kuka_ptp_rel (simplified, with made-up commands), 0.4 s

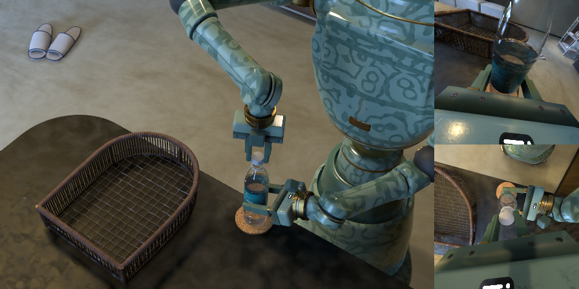R joints 110 33 -108 110 -110 91 -158, 440 -124 992, 0 0 -100, -43 90 0, 30. L joints 20 -5 -27 80 86 -68 125, 441 -127 841, 13 -94 -31, -99 -13 0, 59. Torso joints 334. Camera 1366 423 2164, -56 -40 -73, -58 82 -1

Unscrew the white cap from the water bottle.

R: PTP_REL {A1 2.72, A2 2.16, A3 0.12, A4 0.97, A5 0.00, A6 1.68, A7 0.44}
R: GRIP(20.0)
L: PTP_REL {A1 -0.03, A2 -0.02, A3 -0.13, A4 0.13, A5 -0.26, A6 -0.01, A7 0.47}
L: GRIP(99.0)
